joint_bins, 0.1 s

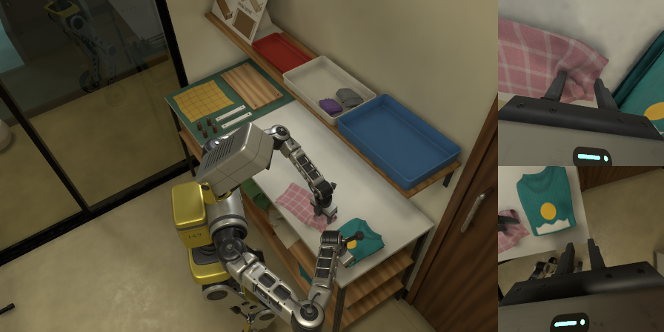R joints 93 59 -101 122 72 -67 -134, 435 -200 942, 32 12 -94, 34 -94 0, 26. L joints 72 23 -100 87 -110 73 100, 448 83 785, 5 3 -100, 52 -85 0, 52. Torso joints 422. Base. Camera 103 -870 2331, 4 65 -76, 98 -18 -11

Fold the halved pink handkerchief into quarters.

128 128 128 128 128 128 128 59 129 128 129 129 129 129 128 120 128 128 128 128
